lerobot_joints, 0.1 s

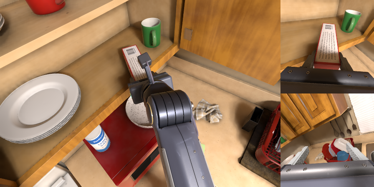R joints -4 -43 -20 121 48 50 124, 317 -267 1383, 84 54 -7, 47 -78 -41, 110. L joints 57 -23 10 78 162 -47 9, 278 604 1480, 48 75 -45, 85 -53 2, 59. Torso joints 594. Camera 35 355 1823, 42 48 -77, 65 -75 -11
{"right_j1.pos": -3.8, "right_j2.pos": -42.5, "right_j3.pos": -20.3, "right_j4.pos": 120.6, "right_j5.pos": 47.6, "right_j6.pos": 49.8, "right_j7.pos": 123.8, "right_grip.pos": 100, "left_j1.pos": 56.6, "left_j2.pos": -22.8, "left_j3.pos": 10.0, "left_j4.pos": 77.8, "left_j5.pos": 162.5, "left_j6.pos": -46.6, "left_j7.pos": 8.9, "left_grip.pos": 54, "t1.pos": 594.3}

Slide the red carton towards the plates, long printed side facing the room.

{"right_j1.pos": -3.8, "right_j2.pos": -42.5, "right_j3.pos": -20.3, "right_j4.pos": 120.6, "right_j5.pos": 47.6, "right_j6.pos": 49.8, "right_j7.pos": 123.8, "right_grip.pos": 100, "left_j1.pos": 56.6, "left_j2.pos": -22.8, "left_j3.pos": 10.0, "left_j4.pos": 77.7, "left_j5.pos": 162.5, "left_j6.pos": -46.7, "left_j7.pos": 8.9, "left_grip.pos": 75, "t1.pos": 594.3}
